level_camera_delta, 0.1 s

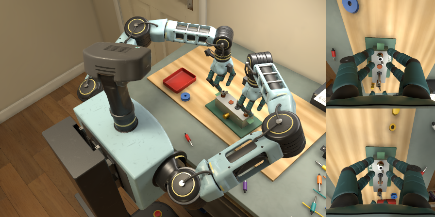R 250 900 776, 0 100 0, -81 0 -59, 27, tips 18 -21 131, 19 22 131, -19 21 131, -19 -21 131. L 153 899 917, 0 100 0, 80 0 60, 27, tips 19 22 131, 19 -21 131, -19 -22 131, -19 21 131. Base. Camera 1033, -7 75 66, 100 9 0

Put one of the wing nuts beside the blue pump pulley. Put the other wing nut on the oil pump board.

R500511500500500500499t500500500i500500500m500500500r500499500 L499512499500499501500t500500500i500500500m500500500r500500500 B500500500
